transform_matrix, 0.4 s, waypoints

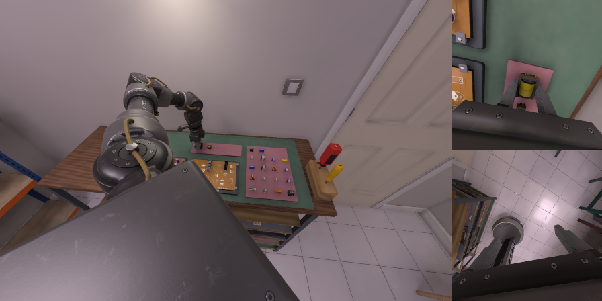R 451 -444 385, 0 0 -100, 0 -100 0, 110. L 353 695 38, 0 0 -100, 67 74 0, 35. Base. Head 54 47. Camera 97 65 689, 40 56 -73, 81 -59 0
right matrix: 1.000 -0.001 0.000 0.451 -0.001 -1.000 0.000 -0.444 0.000 0.000 -1.000 0.385; gripper: 0.110
left matrix: -0.743 0.669 0.002 0.353 0.669 0.743 0.001 0.695 -0.001 0.002 -1.000 0.038; gripper: 0.035
base: 0.000 0.000 0.000
head: 0.942 0.813

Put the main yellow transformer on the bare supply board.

left matrix: -0.740 0.673 0.005 0.354 0.673 0.740 0.003 0.673 -0.002 0.006 -1.000 0.087; gripper: 0.000
head: 0.939 0.813
